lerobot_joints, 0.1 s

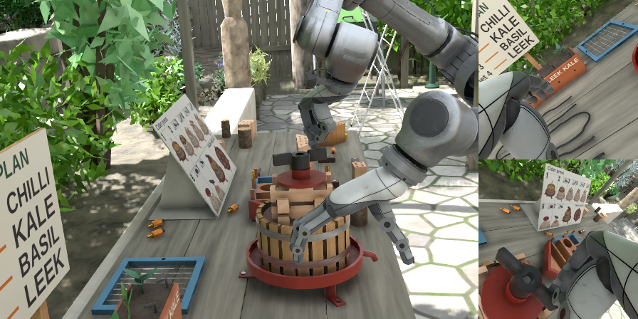R joints 128 21 -108 77 -67 100 -39, 544 44 270, 0 0 -100, 27 -96 0, 0, tips 22 47 87, 19 49 133, 7 47 80, -11 43 72. L joints 83 99 -87 127 74 -43 42, 586 389 204, 3 -1 -100, -96 27 -3, 104, tips 7 27 126, 25 -129 125, 7 -129 125, -12 -129 121. Torso joints 659. Base. Camera 833 1143 602, -11 -95 -29, -99 14 -7
{"right_j1.pos": 127.8, "right_j2.pos": 20.7, "right_j3.pos": -107.6, "right_j4.pos": 76.9, "right_j5.pos": -66.5, "right_j6.pos": 99.7, "right_j7.pos": -38.7, "right_grip.pos": 0, "right_thumb_x.pos": 22.5, "right_thumb_y.pos": 47.4, "right_thumb_z.pos": 86.7, "right_index_x.pos": 19.1, "right_index_y.pos": 49.0, "right_index_z.pos": 133.0, "right_middle_x.pos": 6.5, "right_middle_y.pos": 47.3, "right_middle_z.pos": 80.3, "right_ring_x.pos": -11.0, "right_ring_y.pos": 43.5, "right_ring_z.pos": 71.5, "left_j1.pos": 83.1, "left_j2.pos": 99.0, "left_j3.pos": -87.1, "left_j4.pos": 127.1, "left_j5.pos": 73.8, "left_j6.pos": -42.7, "left_j7.pos": 41.7, "left_grip.pos": 100, "left_thumb_x.pos": 6.8, "left_thumb_y.pos": 26.6, "left_thumb_z.pos": 125.6, "left_index_x.pos": 25.2, "left_index_y.pos": -128.8, "left_index_z.pos": 124.6, "left_middle_x.pos": 6.5, "left_middle_y.pos": -128.5, "left_middle_z.pos": 125.3, "left_ring_x.pos": -11.6, "left_ring_y.pos": -129.2, "left_ring_z.pos": 121.1, "t1.pos": 658.6, "forward.pos": 0.0, "left.pos": 0.0, "turn_left.pos": 0.0}

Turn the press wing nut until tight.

{"right_j1.pos": 128.0, "right_j2.pos": 14.9, "right_j3.pos": -107.9, "right_j4.pos": 69.2, "right_j5.pos": -64.5, "right_j6.pos": 101.1, "right_j7.pos": -40.7, "right_grip.pos": 0, "right_thumb_x.pos": 22.9, "right_thumb_y.pos": 47.4, "right_thumb_z.pos": 86.5, "right_index_x.pos": 18.5, "right_index_y.pos": 47.4, "right_index_z.pos": 132.5, "right_middle_x.pos": 6.4, "right_middle_y.pos": 47.5, "right_middle_z.pos": 79.9, "right_ring_x.pos": -11.1, "right_ring_y.pos": 43.3, "right_ring_z.pos": 71.6, "left_j1.pos": 83.0, "left_j2.pos": 98.9, "left_j3.pos": -87.2, "left_j4.pos": 127.0, "left_j5.pos": 73.5, "left_j6.pos": -42.7, "left_j7.pos": 41.9, "left_grip.pos": 100, "left_thumb_x.pos": 7.2, "left_thumb_y.pos": 25.9, "left_thumb_z.pos": 125.9, "left_index_x.pos": 25.2, "left_index_y.pos": -128.8, "left_index_z.pos": 124.6, "left_middle_x.pos": 6.5, "left_middle_y.pos": -128.5, "left_middle_z.pos": 125.6, "left_ring_x.pos": -11.4, "left_ring_y.pos": -130.1, "left_ring_z.pos": 121.1, "t1.pos": 659.9, "forward.pos": 0.0, "left.pos": 0.0, "turn_left.pos": 0.0}
